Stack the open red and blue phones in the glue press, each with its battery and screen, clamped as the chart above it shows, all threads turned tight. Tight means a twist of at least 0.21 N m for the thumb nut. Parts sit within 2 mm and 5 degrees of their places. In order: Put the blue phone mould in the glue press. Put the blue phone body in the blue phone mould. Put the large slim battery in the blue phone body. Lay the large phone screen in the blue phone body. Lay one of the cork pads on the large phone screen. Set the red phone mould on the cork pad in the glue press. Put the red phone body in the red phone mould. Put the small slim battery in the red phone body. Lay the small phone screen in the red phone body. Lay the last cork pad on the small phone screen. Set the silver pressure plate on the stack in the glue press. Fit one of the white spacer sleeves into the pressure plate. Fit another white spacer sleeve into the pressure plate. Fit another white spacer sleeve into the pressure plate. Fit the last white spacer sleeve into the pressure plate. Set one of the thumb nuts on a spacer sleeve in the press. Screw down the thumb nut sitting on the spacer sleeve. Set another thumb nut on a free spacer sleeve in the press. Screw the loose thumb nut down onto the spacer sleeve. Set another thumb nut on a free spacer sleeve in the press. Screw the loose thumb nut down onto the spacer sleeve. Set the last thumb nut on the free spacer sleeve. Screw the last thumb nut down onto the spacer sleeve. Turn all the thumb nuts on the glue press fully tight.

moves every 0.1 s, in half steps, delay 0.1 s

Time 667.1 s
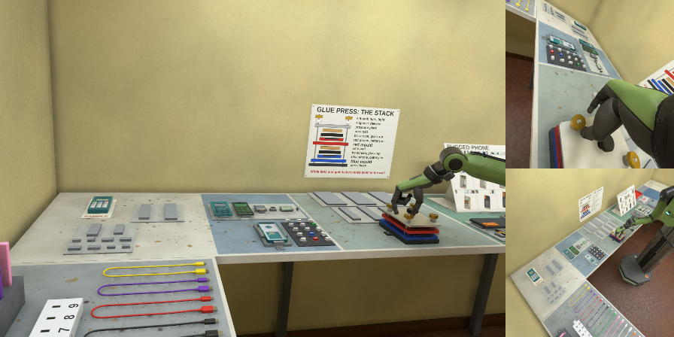C513 R629598544498600501410498544021t504520623i515568625m506543575r490540566e723556515

R552496450495498502500t516507501
R564500500503502501500t510507500
R543502547506506499500t502502500
R494504564507506497500i499492499
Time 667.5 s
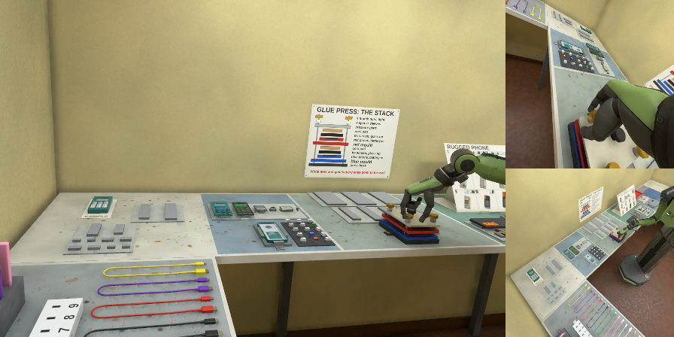C513 R636597537496600501410496543023t516525624i517580626m506543575r490540566e733553515

R451502552t499499500i499487499
R437496502498500501500t499499500
R457498453492496501500i500499500
R510498439492496501500i500501500
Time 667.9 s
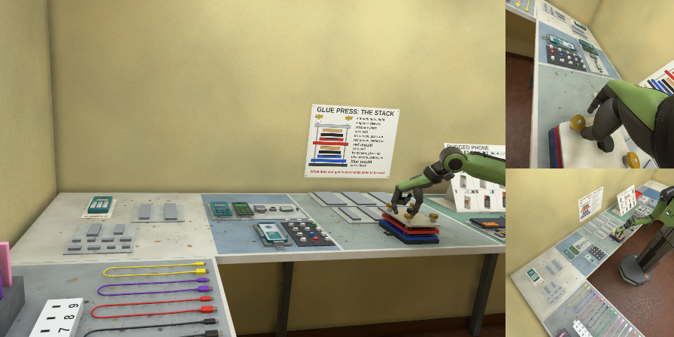C513 R629598543498600501410498544021t503520623i515568625m506543575r490540566e723556515

R550496449495498502500t517507502
R538498492502500499500t511508500
R501500532504504500500t503502500
R488502538504504498500t500499500r500500501
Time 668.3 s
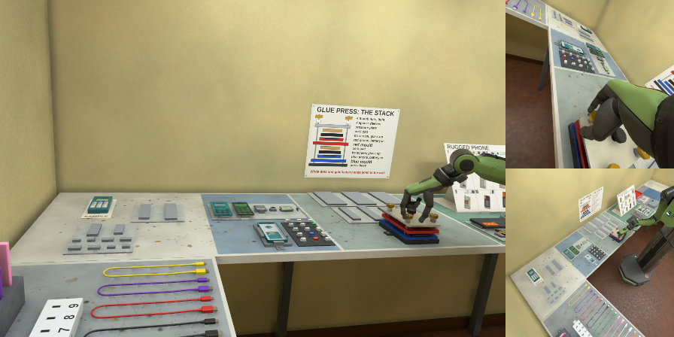C513 R634597537497600500410497543018t516525624i516572626m506543575r490540566e729554513

R496502520t498499500
hold
hold
hold
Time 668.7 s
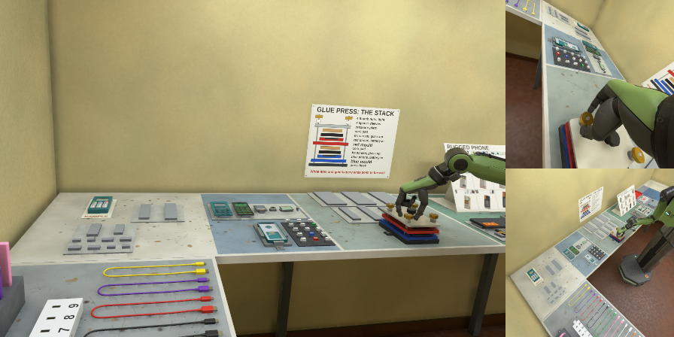C513 R633598541498600501410498544018t515524624i515570625m506543575r490540566e728554515

hold
hold
hold
R499484498
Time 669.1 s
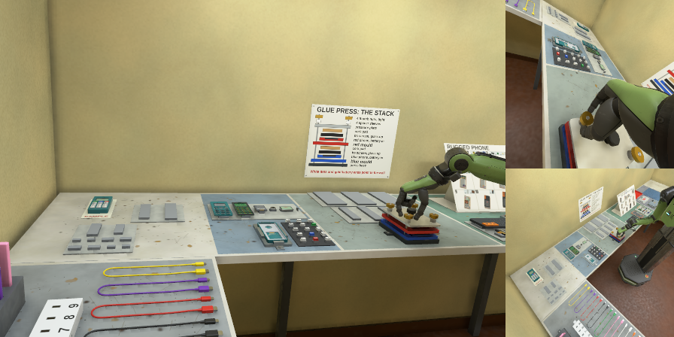C513 R633598541498600501410498544018t515524624i515570625m506543575r490540566e728554515

R499470498500502500500
R500464500
R500468500500502500500
R500480500
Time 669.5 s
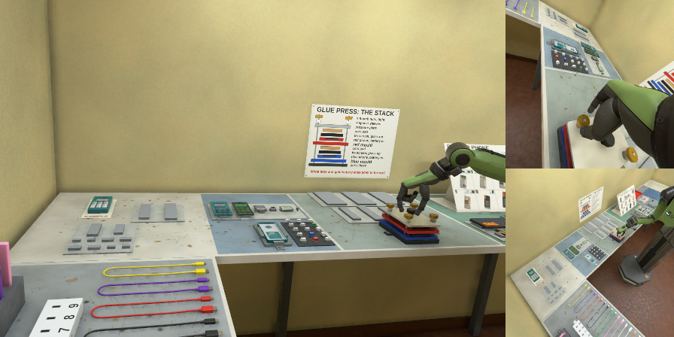C513 R633592541498600501411498545018t515524624i515570625m506543575r490540566e728554516

hold
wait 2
Rt500499500i500502500
Rt500491502i500510502m499501511r500499505
Rt500479502i500523502m498510532r499501525
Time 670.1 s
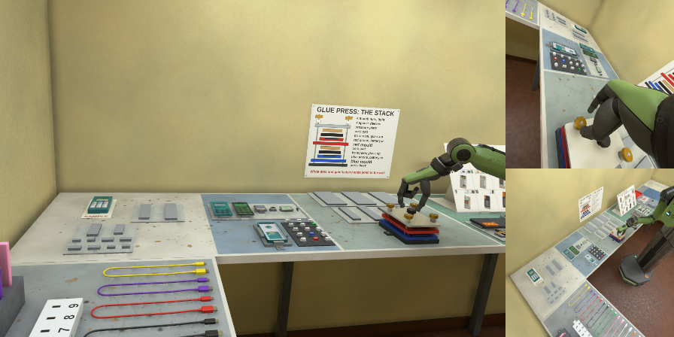C513 R633590541498600501411498545019t515524624i515571625m506543575r490540567e728555517

Rt500470500i503526500m497539547r497527550
Rt500473497i504523497m498559538r497555550
Ri505514496m499552518r498564528
Rt500492498m501526502r500536507
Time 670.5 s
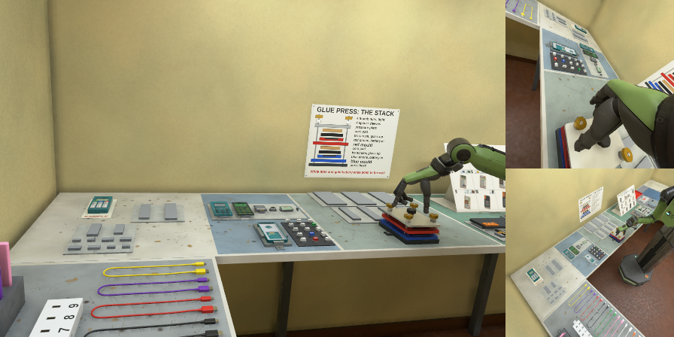C513 R633590541498600501411498545087t515493624i518600626m503588625r487576622e727555517

Ri502504499m501510499r501518498
Rr500507498
R500500500502498499500t500508501i501493500m500491500r500495499
R499500498504496498500t500511501i500488500m500487500r500490499
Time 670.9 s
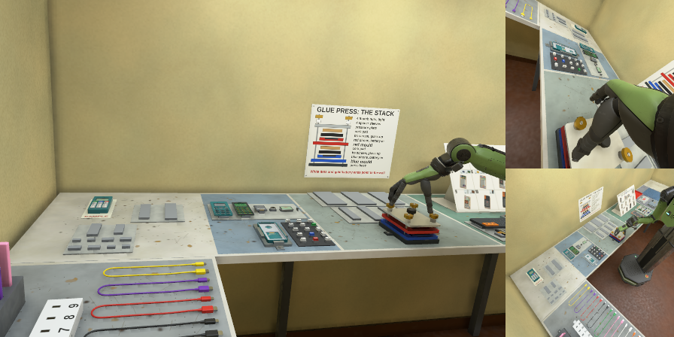C513 R633590541498600501411498545096t515488623i521604625m504605625r488605622e727555517

R499498498504494498500t500513501i500487500m500488500r500489500
R499498498505492498500t500512500i500489500m500488500r500489500
R499498498505492498500t500512500i500487500m500488500r500488500
R499498498505492498500t500512500i500487500m500488500r500488500
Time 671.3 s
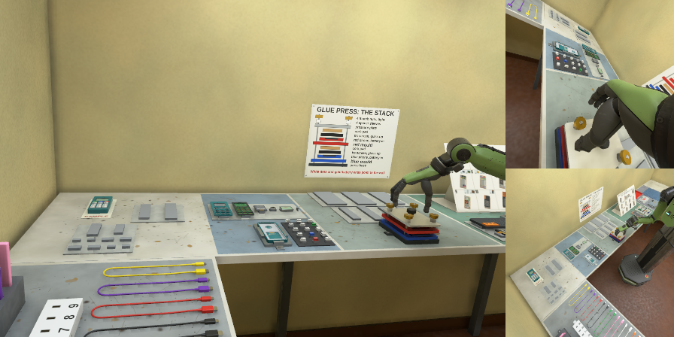C513 R633590540499600504409498540069t515504624i521588625m504588625r488590622e727555516

R500498500504492498500t500512500i500488500m500488500r500488500
R500500500504494498500t500511500i500495500m500490500r500489500
R499500498505492498500t500508500i500495500m500495500r500495500
R499500498505492498500t500502500m500497500r500497500
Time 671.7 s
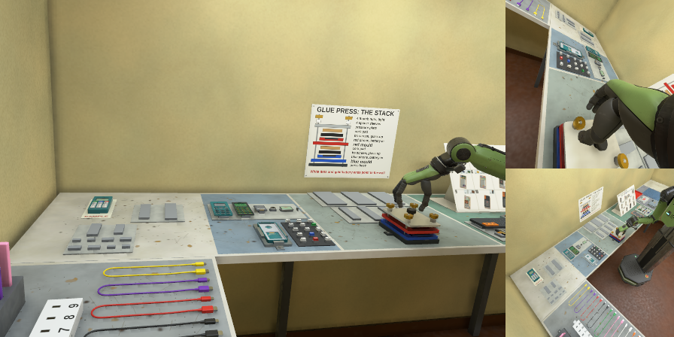C513 R633590541500600507407498536042t515518624i521575625m504574625r488575622e727555515

R499498498505492498500t500499500i500499500m499500500r500499500
R499500498504492498500t500505499i500496500m500497500
R501500497504492500500t500502500i500499500m500499500
R502500499504492500500t500507499i500496499m500498499
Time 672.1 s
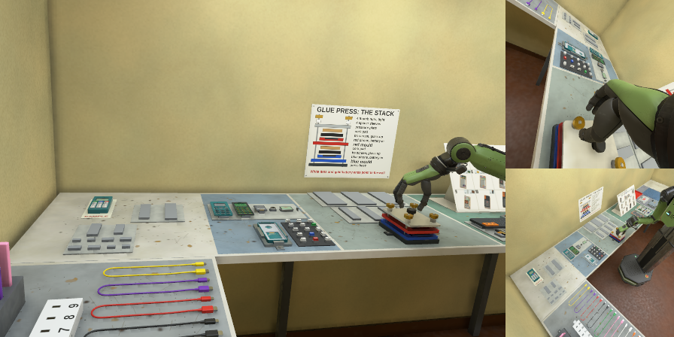C513 R633590540501599511405498530036t515521624i521571625m504572625r488573622e727555515

R500500500505492498500t500499500i500502500m500501500
R499500498505492498500i500502500
R499502498504492498500
R499502498506492499500
